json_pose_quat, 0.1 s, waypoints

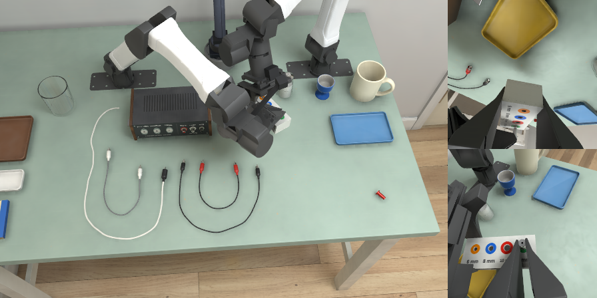R 309 132 133, -40 61 -68, 79 61 7, 10. L 235 86 93, 44 17 -88, -51 86 -9, 47. Camera 926 -44 998, -51 3 -86, 7 100 -1
{"right": {"position": [0.309, 0.132, 0.133], "rotation": [0.341, -0.392, -0.829, -0.206], "gripper": 0.010}, "left": {"position": [0.235, 0.086, 0.093], "rotation": [0.245, -0.268, 0.932, 0.022], "gripper": 0.047}}

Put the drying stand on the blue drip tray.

{"right": {"position": [0.312, 0.131, 0.143], "rotation": [0.332, -0.395, -0.832, -0.203], "gripper": 0.007}, "left": {"position": [0.238, 0.086, 0.094], "rotation": [0.246, -0.268, 0.931, 0.022], "gripper": 0.043}}
